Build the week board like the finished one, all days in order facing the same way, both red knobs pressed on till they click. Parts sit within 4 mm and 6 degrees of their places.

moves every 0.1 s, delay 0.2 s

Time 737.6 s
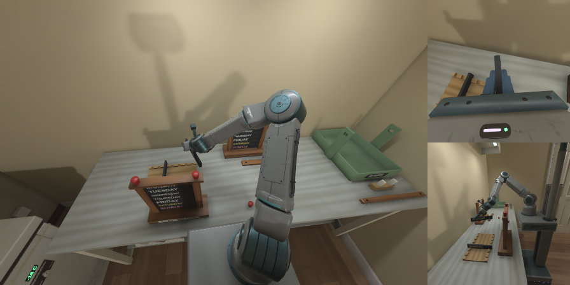C545 R465650398455566560584510553011e555559343

R527460510501480503500
R529460509501480502500
R530460509502480501500
R533461509502480500500
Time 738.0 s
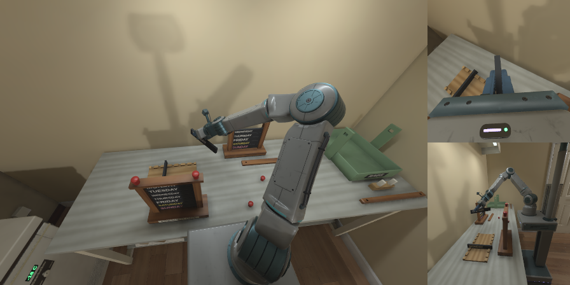C545 R476634403438563546567512574011e566548329

R534462508502480500500
R537464508502480499500e511499494
R540466508502480498500e512504499
R542470509502481497500e511508504
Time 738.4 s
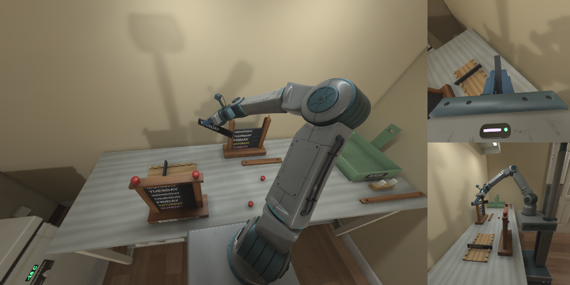C545 R490618406427562529544509590011e568542320

R543473510503481496500e510513510
R546479512503481495500e511518516
R549485514502481495500
R549493517502481494500
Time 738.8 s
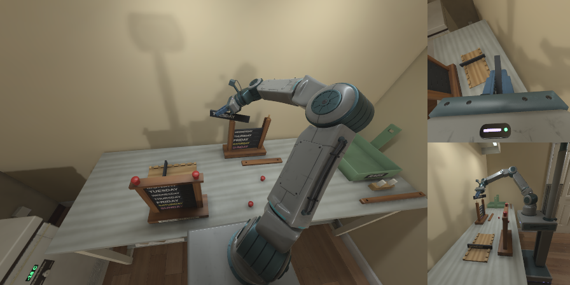C545 R507606411425565511518504598011e572545321

R548501519502482494500
R544510521501486495500
R540518521500491497500
R529522517500495498500
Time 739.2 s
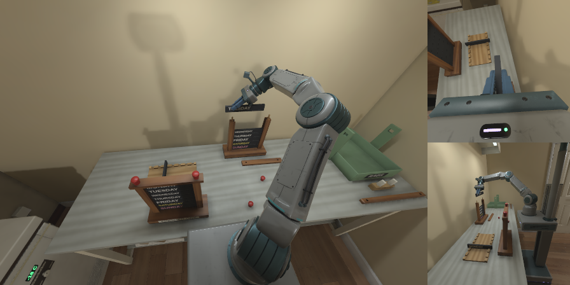C545 R528603418430571495493500600011e575556332

R519521512
R508514506
R502508502
hold
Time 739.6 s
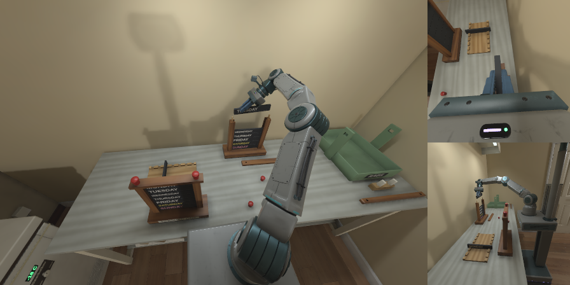C545 R539611425432572490487501599011e575569342

R500501500
hold
hold
hold
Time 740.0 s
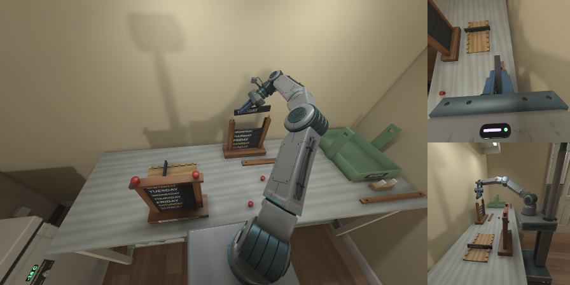C545 R539613425432572490487501599011e575570343

R499506500
R500513500
R500519500
R501519499
R500516500
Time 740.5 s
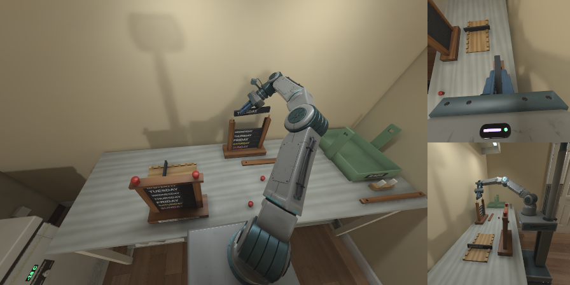C545 R539615425432572490487501599011e576571343

R500512500e506506500
R499509500e505505500
R499509499e503502500
R498508499
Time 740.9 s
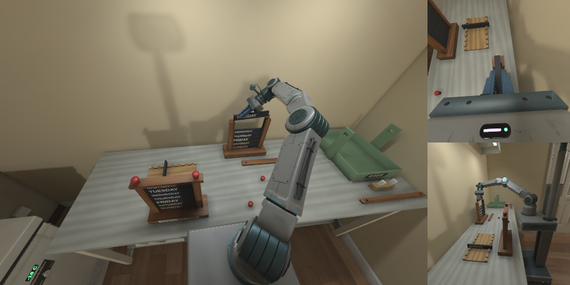C545 R539622425432572490487501599011e577573343

R498509500500500501500
R500512500500500503500
R502516500499500505500
R502522500499500505500
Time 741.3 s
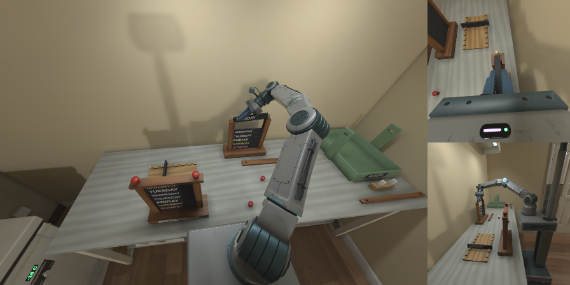C545 R538626425431572490487501599011e579574344

R501528500499500504500
R500526500500500502500
R500520500
R500513500
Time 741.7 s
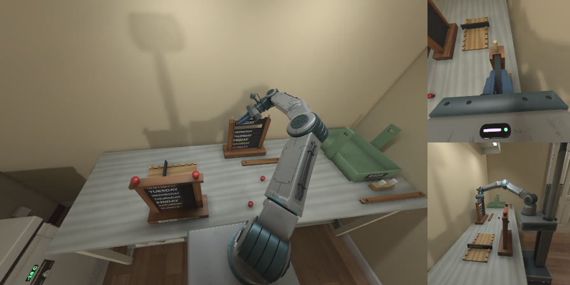C545 R539634425427567489487501599011e581580345

R500509500
R500504500
hold
R500500500
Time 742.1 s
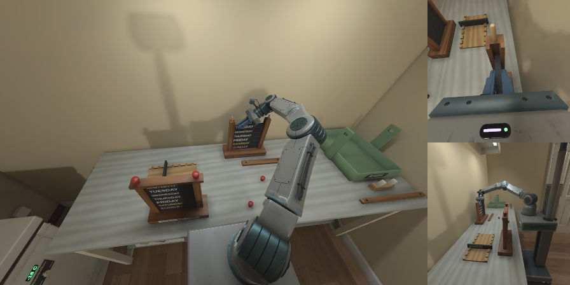C545 R539641425426567490487501599011e582582346

hold
R500500500500500500526
hold
hold
hold
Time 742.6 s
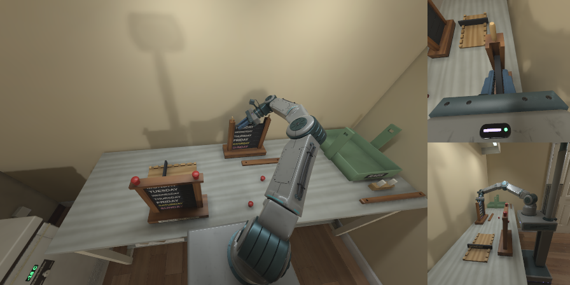C545 R539641425426567490487501599031e582582346

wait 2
R500492500
R500482500
R499466499500501500500
R498456498500502500500e498480490
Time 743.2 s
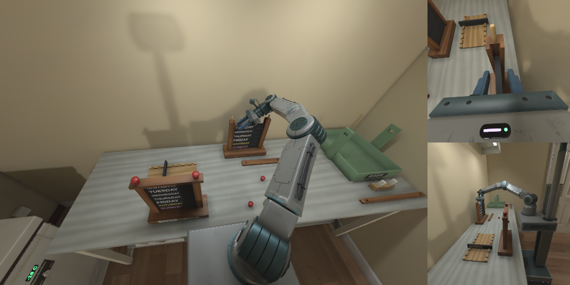C545 R539639425426567490487501599037e582582345

R495450492500504500500
R490453484500505500500
R482460472500506501500
R476469463500507501500
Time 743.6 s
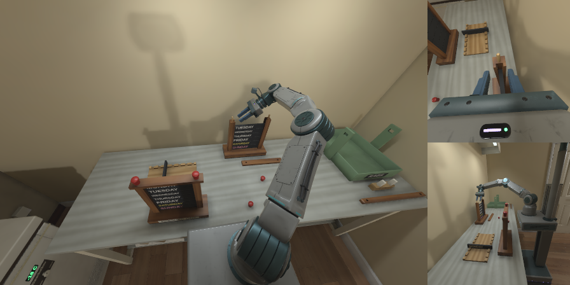C545 R537622423426567493491501600037e581574341

R471477459500507500500
R467482458500507500500e494457455
R462487459500507500500e490462457
R461490460500508501500
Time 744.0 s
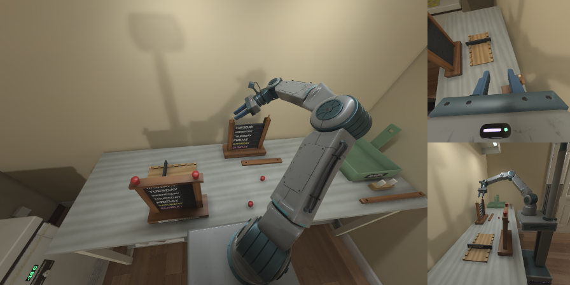C545 R527610408426567500500501600037e581554326

R457493463500508501500
R454497466500509500500
R452502470500510500500
R451505473500510500500e475480477
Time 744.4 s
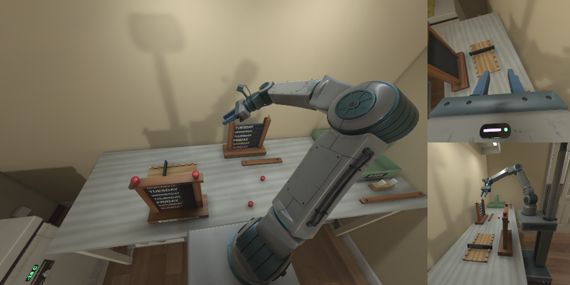C545 R511607392426567509512500599037e575539309

R450509477500511501500
R449512481500512501500
R447515485500513500500
R446516489500513500500
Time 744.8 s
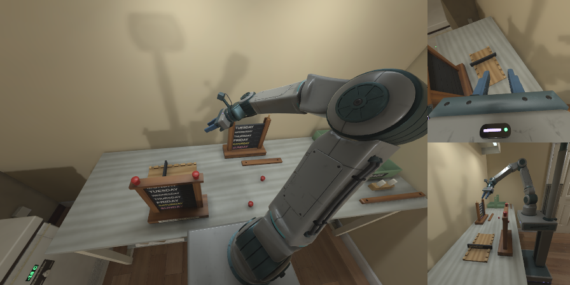C545 R491610381428566520528500596037e565531298

R447518493500514501500
R448520497500515501500
R448521500500515500500
R447522502500516500500
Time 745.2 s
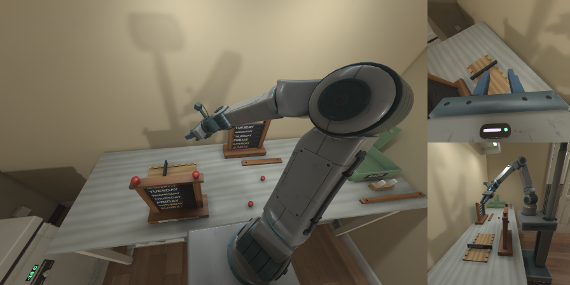C545 R469617377433566534545500589037e557529300

R448522505501517500500e473519546
R449523508501518500500e465523548
R449523510501519501500e457527546
R450524511500519501500e451530544
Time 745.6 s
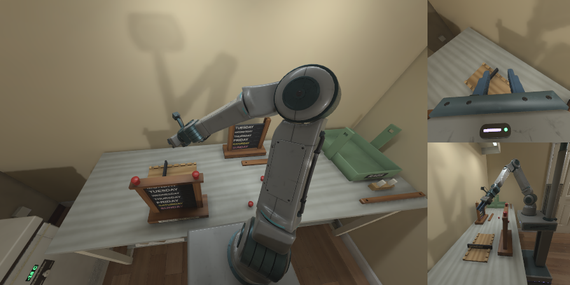C545 R448626377443566549564499576037e547534316

R453526513501520500500e447534539
R459529513501520500500e444536533
R469536511501520500500e447538527
R480542508501520500500e452539523
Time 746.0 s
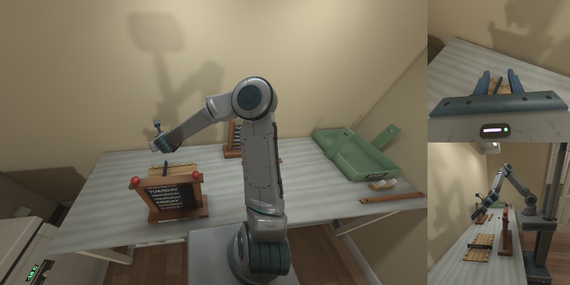C545 R429636382458565563583499556037e528546333

R492549506501521500500
R499552504501520501500
R502549502501517501500
R503541500500513500500
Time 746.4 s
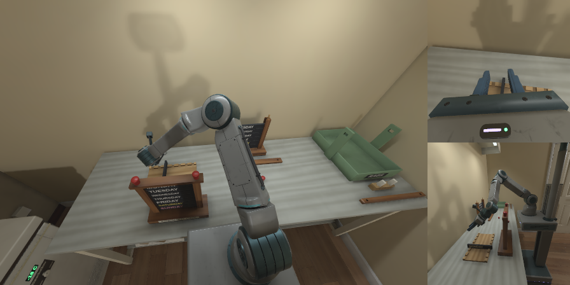C545 R422653385477565573595499531037e508561342

R503527500500508500500
R501515500500504500500
R501506500
hold
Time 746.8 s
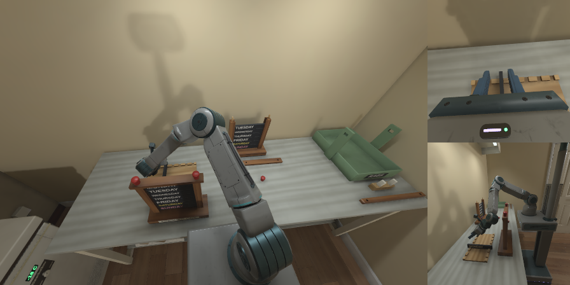C545 R423668385489564576599500515037e497574346

hold
hold
R500506500
R500514500
R500526500
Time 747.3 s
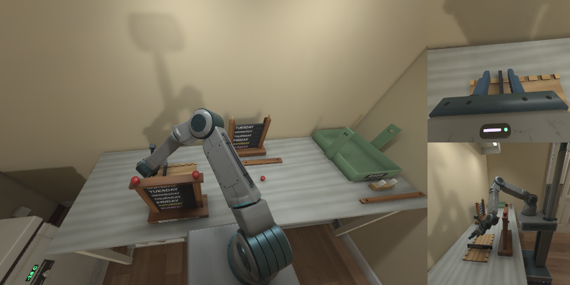C545 R423669385489564576599500514037e496576346

R500534501
R501538500
R501536500
R501529500
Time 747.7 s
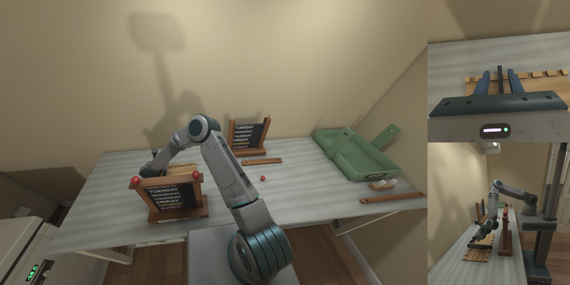C545 R423680385489564576599500514037e494582348

R500522499
R500513500
R500507500e501508503
hold
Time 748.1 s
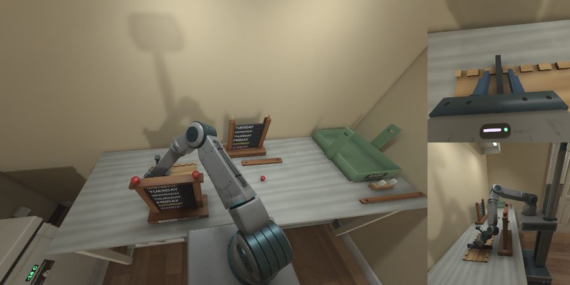C545 R423692385489564576599500514037e490591350

hold
hold
R500500500500500500463
hold
hold
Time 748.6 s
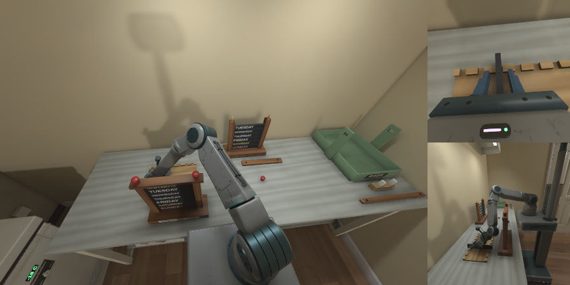C545 R423693385489564576599500514037e490593350

hold
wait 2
R500495500
R500488500
R501478500
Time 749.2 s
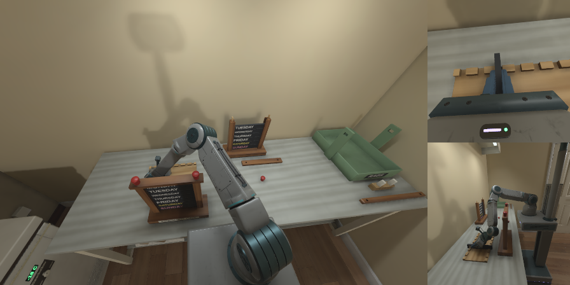C545 R423693385489564576599500514011e490593350

R501470500500499501500
R503462502499496502500
R507457505499493503500
R513452509499489504500
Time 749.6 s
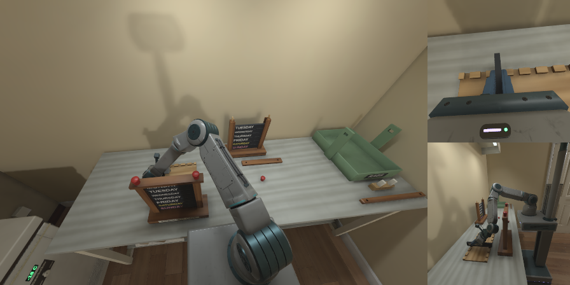C545 R423685385489564576599500515011e493587350

R517450511499486505500
R521450513498485506500
R524451513499484506500
R527451514499484506500
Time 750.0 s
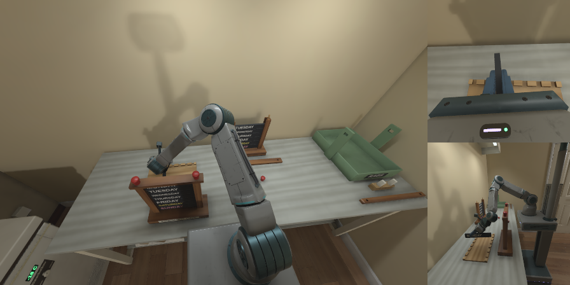C545 R427666388475564572596506529011e508570348

R529452514500484505500
R531454515500484505500
R532457515501484504500
R535458516501484504500
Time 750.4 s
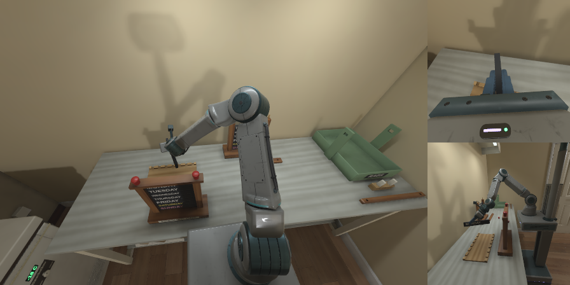C545 R438647393455563563586513549011e531554342

R536460516501484503500
R539462516501484503500
R540464516502484502500
R543466516503484502500
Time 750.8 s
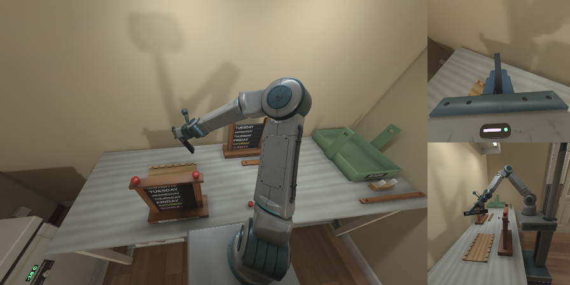C545 R451630400439560552572516567011e550546332

R544469516503484501500
R546472516502484500500
R547475516502484499500
R549478515503484498500
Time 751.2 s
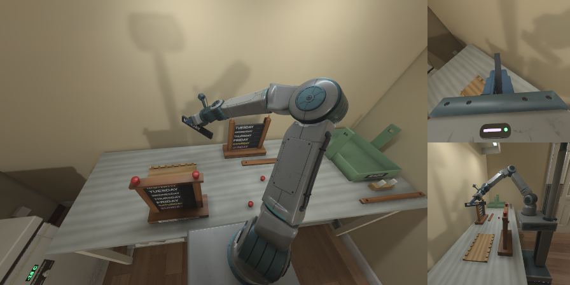C545 R469616406427557539555515582011e564544325

R552481515503484498500
R553485515503484497500
R554489515503485496500e516519512
R554493514503485495500e515522515
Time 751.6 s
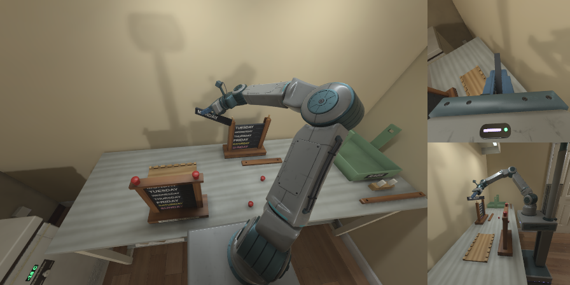C545 R488606413421557524536511593011e571547324

R556496513503485495500
R556501512502484495500
R555506512502484494500
R553513511502485494500
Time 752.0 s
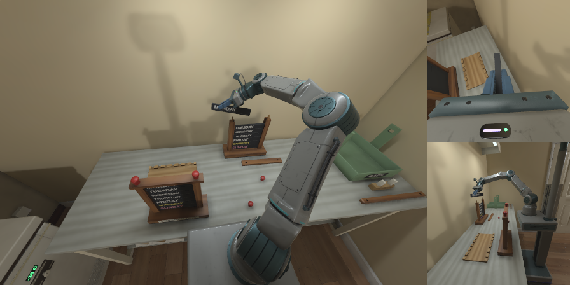C545 R511602419421561509516505599011e577555329

R549517508502486494500
R538520505502488495500
R525519503501492496500
R511515502501495498500
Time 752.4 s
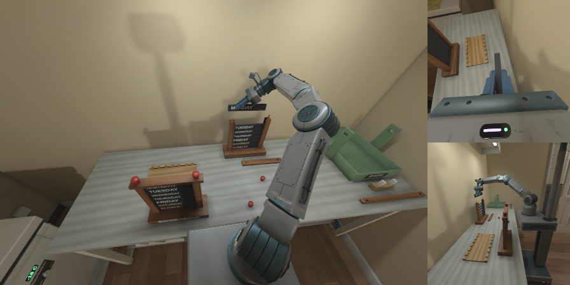C545 R533606424426567495495501600011e578567339

R504508501
R500504500
hold
hold
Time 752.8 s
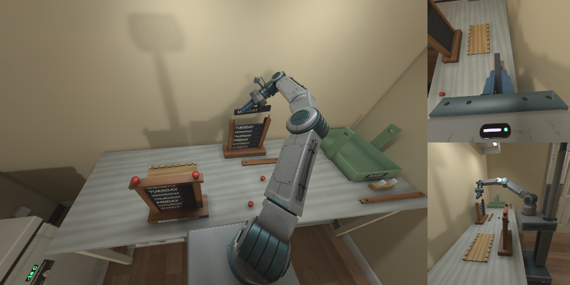C545 R541612425429569490486500599011e578573343

hold
hold
R500507500
R500515500499500500500e506507499
R500520500
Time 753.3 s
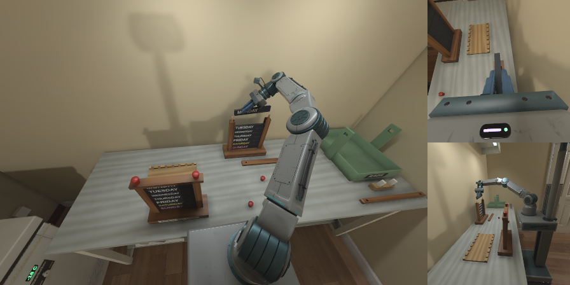C545 R540613425429569490486500599011e578573343

R500519500
R500515500500501499500
R499512499
R499510500
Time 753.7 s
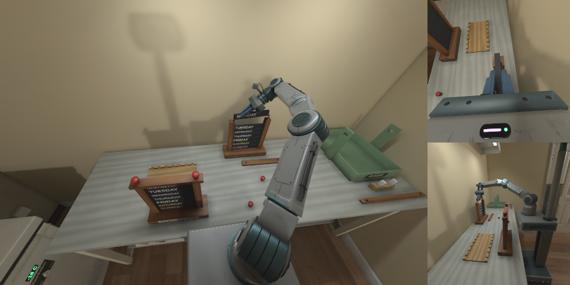C545 R540621425429569489486501599011e580576344

R498510500
R499510500500500501500
R500512499500500502500
R501514500499500505500
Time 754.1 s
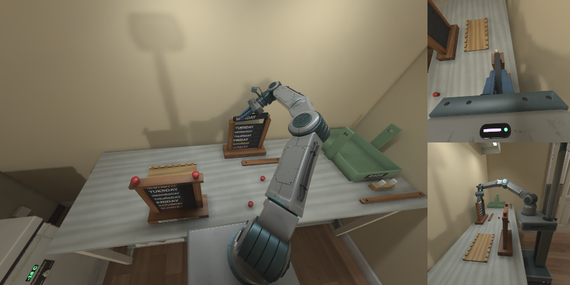C545 R540625425429570490487501599011e581577343

R502515500499500506500
R502513501
R501509500
hold
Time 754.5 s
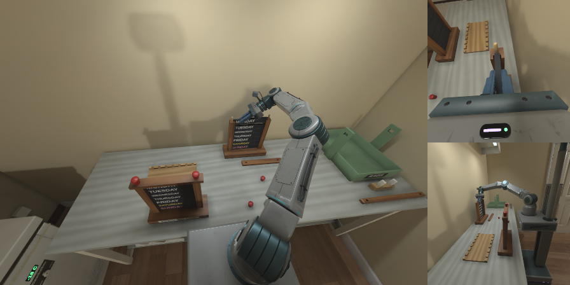C545 R540631425425565489487501599011e583581344

R500502500500500500500
R500500500
hold
R500500500500500500526
